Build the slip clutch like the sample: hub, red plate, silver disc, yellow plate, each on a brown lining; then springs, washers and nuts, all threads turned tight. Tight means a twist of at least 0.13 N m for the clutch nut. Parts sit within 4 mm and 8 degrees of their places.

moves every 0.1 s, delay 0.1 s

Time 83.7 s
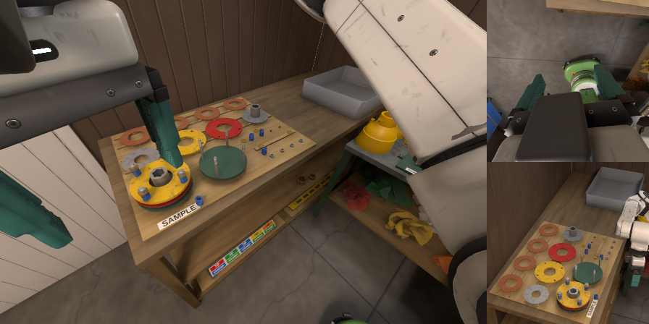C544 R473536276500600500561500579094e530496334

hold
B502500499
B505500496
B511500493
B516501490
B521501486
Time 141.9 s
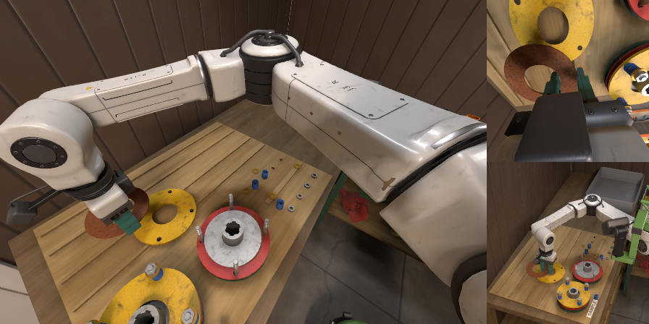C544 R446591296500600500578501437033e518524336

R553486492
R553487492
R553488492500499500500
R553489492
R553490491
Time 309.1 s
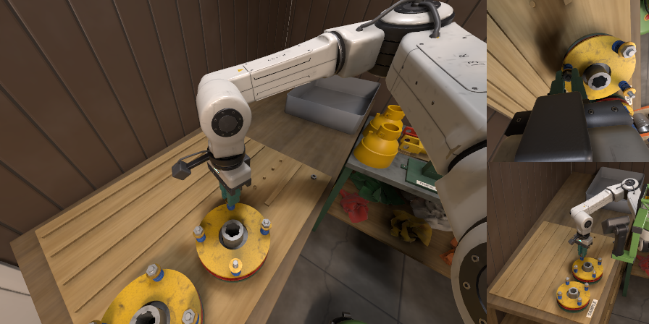C544 R493593313500600500530500405016e568515341

R500499500500560500500
R500499500500560500500
R500499500500560500500
R500499500500560500500
R500499500500561500500
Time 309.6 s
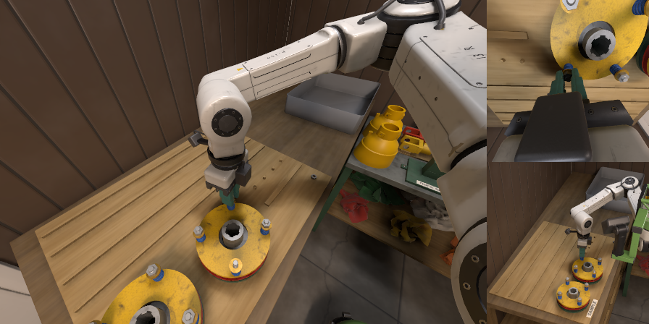C544 R493593313500600500438500422016e568512341

R500499500500561500500e499496499
R500499500500560500500
R500499500500560500500
R500499500500560500500
R500499500500560499500
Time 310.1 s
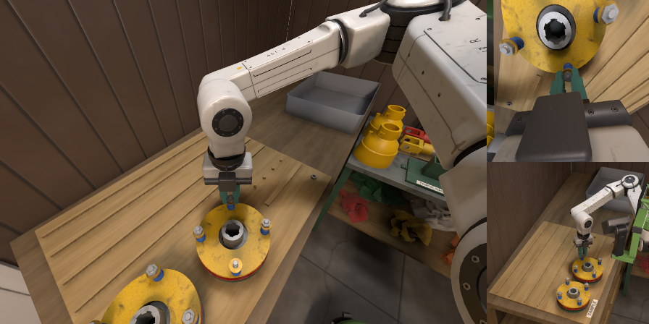C544 R493593313500600500405500530016e567509340

R500499500500556499510
R500499500500536500509
R500499500500514500500
hold
hold
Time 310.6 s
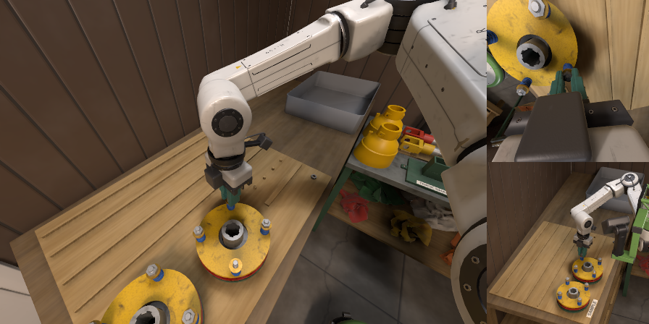C544 R493593313500600500434500575022e566506339

hold
hold
hold
R500500500500476500500
R500500500500452500500
R500500500500441500500
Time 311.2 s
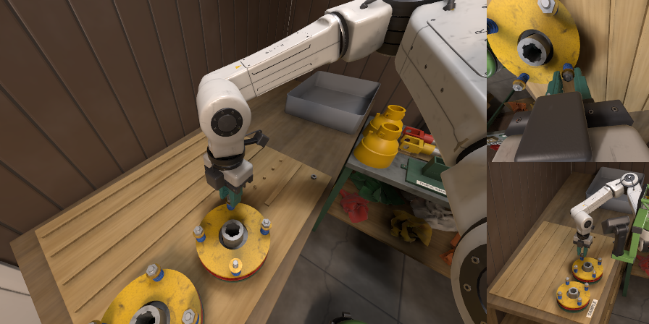C544 R493593313500600500413500549025e567508340

R500500499500440500500
R500500500500440500500
R501500500500440500500
R500500500500440500500
R500499500500439500500
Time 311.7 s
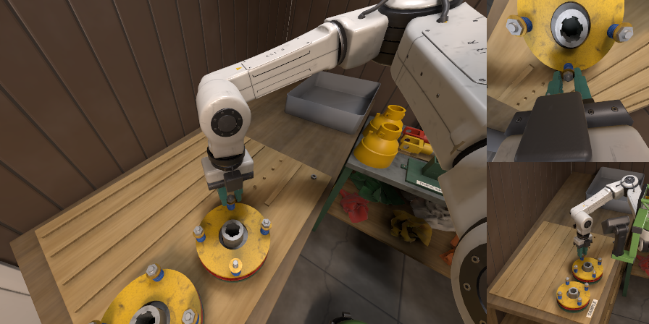C544 R493593313500600500423500437025e567511341

R500499500500440500500
R500500500500440501500
R500500499500440501500
R500500500500440500500
R500499500500440500500
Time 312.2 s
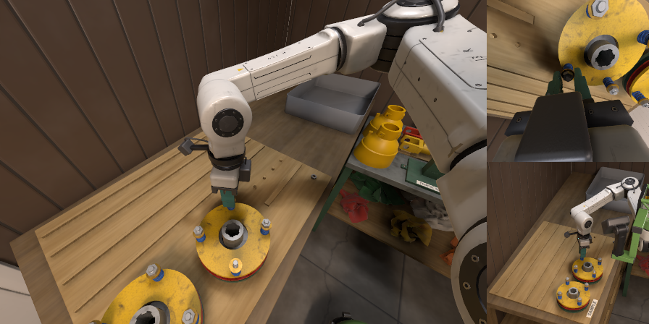C544 R493593313500600500521500402025e568514341

R500500500500440500500
R501500500500440500500
R500500500500440500500
R500499500500440500500
R500499500500440500500
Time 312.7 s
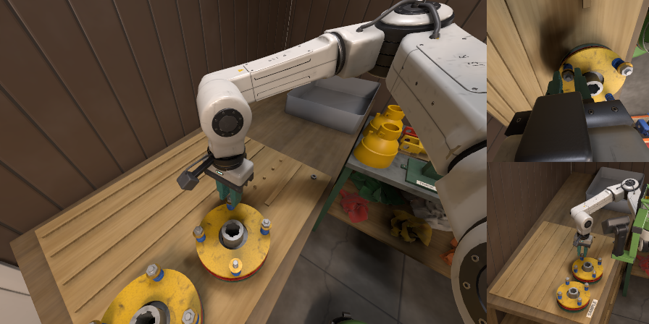C544 R493593313500600500593500463025e569517341

R500500500500440500500
R500500500500440500500
R500500499500440500500
R500500499500440500500
R500500500500440500500
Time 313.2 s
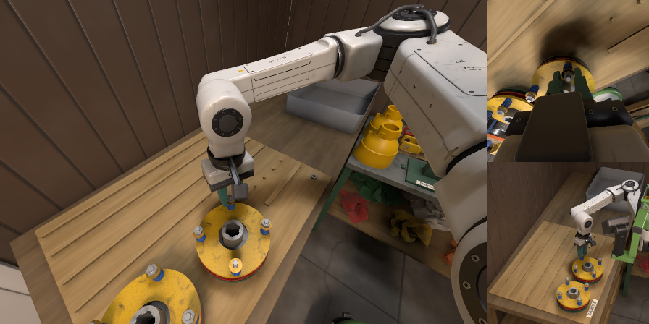C544 R493593313500600500576500565025e569519342

R500499500500444500475
R501499500500464500500
R501500500500486500500
hold
hold
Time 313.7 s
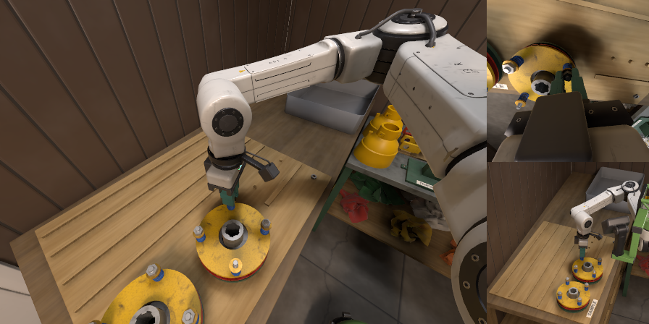C544 R493593313500600500532500595016e569520342

R500500500500500500500
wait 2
R500500500500522500500
R500500500500544500500e500501500
R500500500500553500500
R500500500500553500500
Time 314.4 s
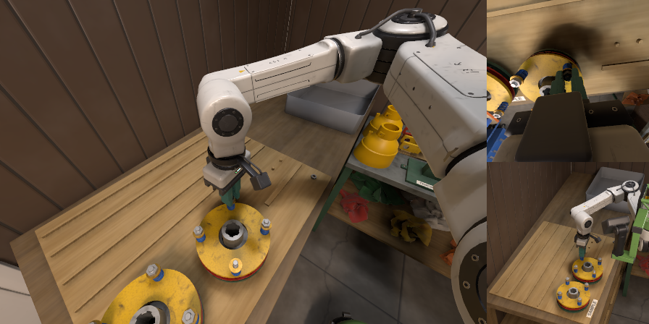C544 R493593313500600500579500561016e569520342

R500500500500554500500
R500500500500554500500
R500500500500554500500
R500500500500554500500
R500500500500554500500
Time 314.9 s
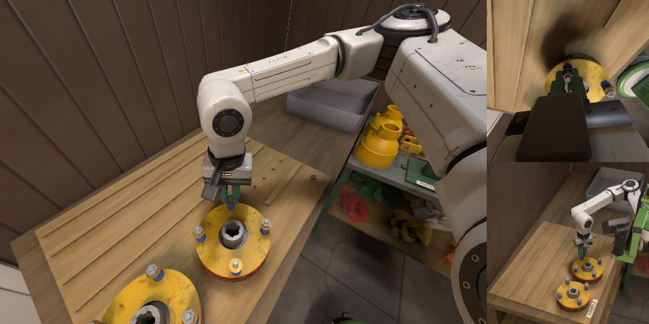C544 R493593313500600500595500468016e569518341

R500500500500554500500
R500500500500554500500
R500500500500554500500
R500500500500554500500
R500500500500554500500
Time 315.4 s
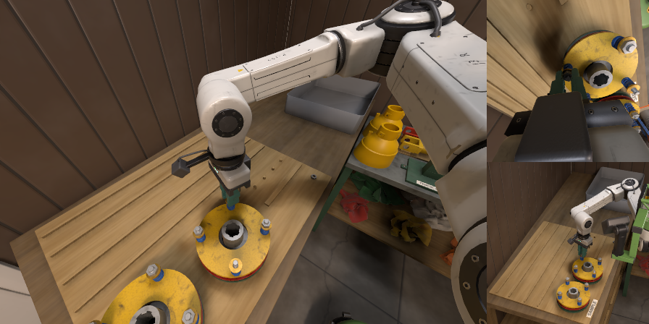C544 R493593313500600500526500404016e568515341

R500500500500553500500
R500500500500553500500
R500500500499554500500e501500500
R500500500499554500500
R500500500500554500500
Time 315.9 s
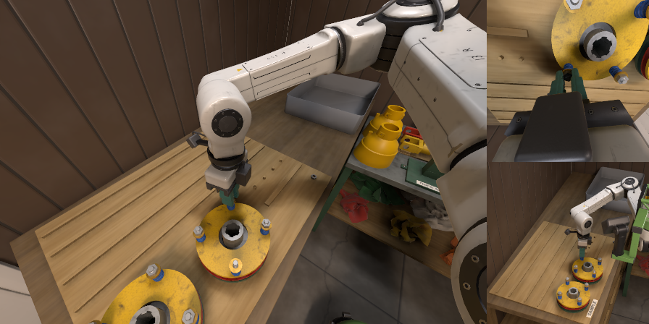C544 R493593313500600500443500418016e568514341

R500500500500554500500
R500500499500554500500
R500500499500554500500
R500500499500554500500
R500500499500550500500
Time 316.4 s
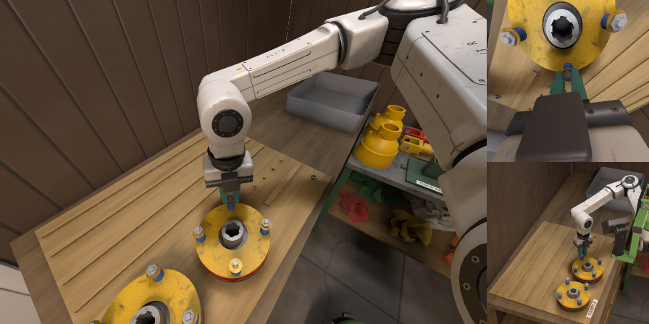C544 R493593313500600500400500502016e567510340

R500500499500532500500
R500500500500513500500
hold
hold
R500500500500501500512
hold
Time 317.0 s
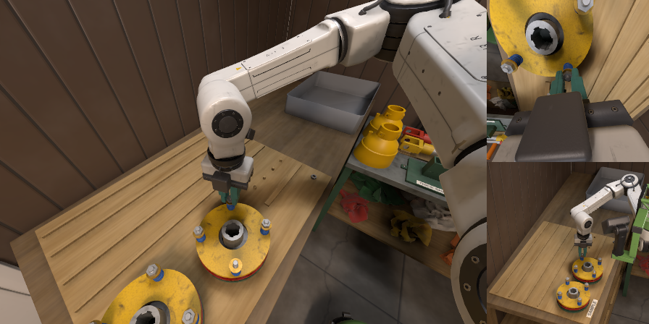C544 R493593313500600500405500530016e567509340

hold
hold
hold
hold
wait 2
R505486502500497500500
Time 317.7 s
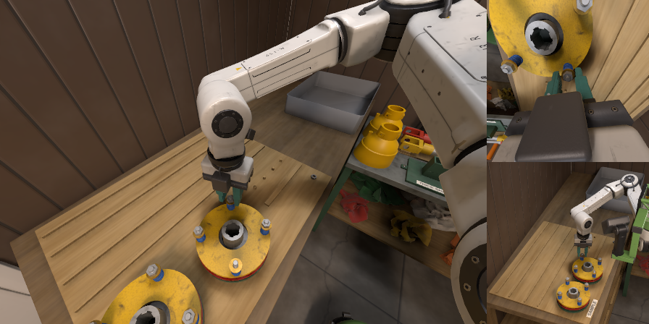C544 R493593313500600500405500530028e567509340

R512475506500492500500
R527481515500485500500
R540497523499480500500
R548508528499478500500
R549512528500477500500
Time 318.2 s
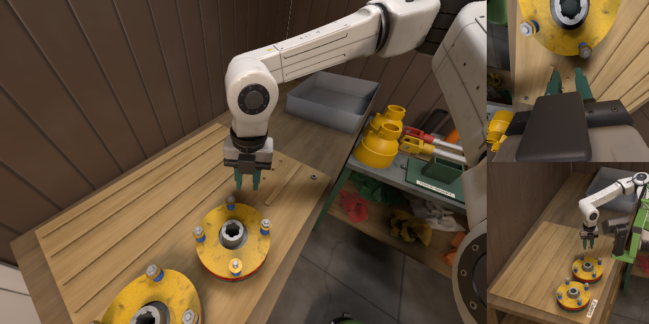C544 R508588322500600499400500503028e587507334

R548515527501476500500
R547516527501476500500
R547518527500476500500
R547518527500476499500
R546519526500476499500
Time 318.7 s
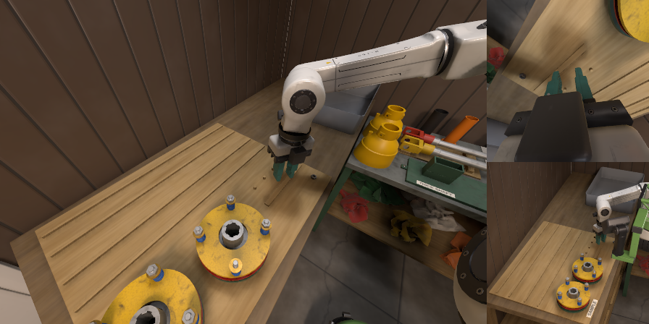C544 R534597337500600500408500461028e611514322

R546519526500476500500
R546520527500477500500
R545520526501477500500
R539518522501479500500
R532514517500484500500e514513486
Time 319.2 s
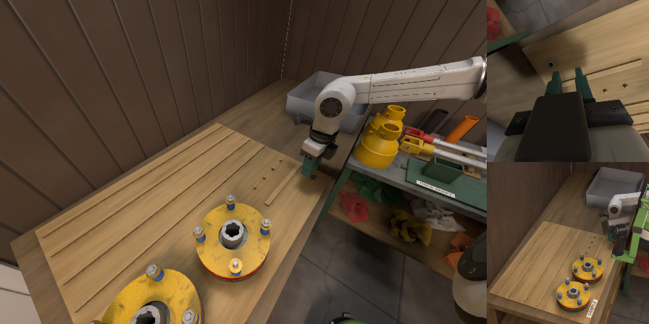C544 R557607350500600500431500428028e624521310

R518507510500491500500
R506503504
hold
hold
R499509499500499500500
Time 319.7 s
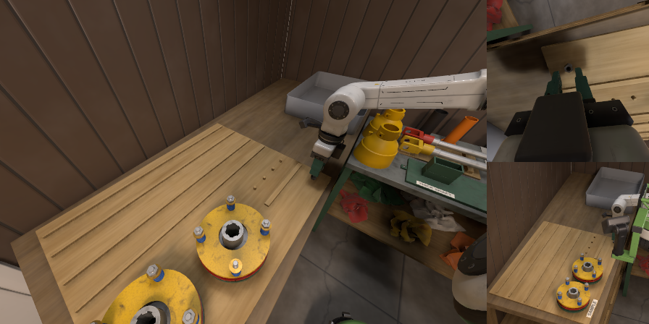C544 R561609352500600500438500422028e625523308

R499518498
R499520499
R500515500
R500508500
hold
